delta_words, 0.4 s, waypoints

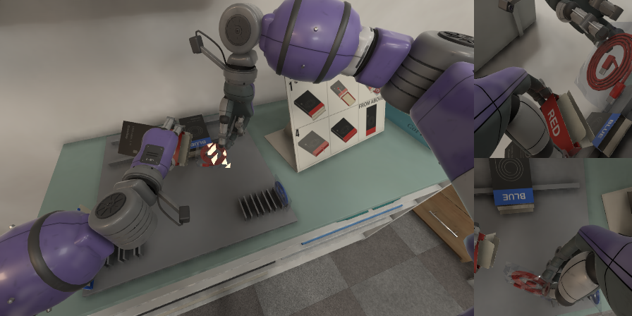R -30 310 314, -28 69 -67, 26 73 63, 4, tips 15 37 124, 24 55 125, 6 55 125, -11 43 56. L -158 339 326, -15 69 71, -19 68 -70, 82, tips 14 2 125, 23 -95 126, 6 -95 126, -10 -43 56. Base. Head -19 49. Camera 487, 0 76 65, 100 0 0

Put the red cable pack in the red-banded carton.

R left 7 away 2 tipaway 0 close 4t502517494i498491496m500492496r500500500 L away 1 tipaway 0 close 15t500483501i499509501m500506500r500500500 B500500500 E500497
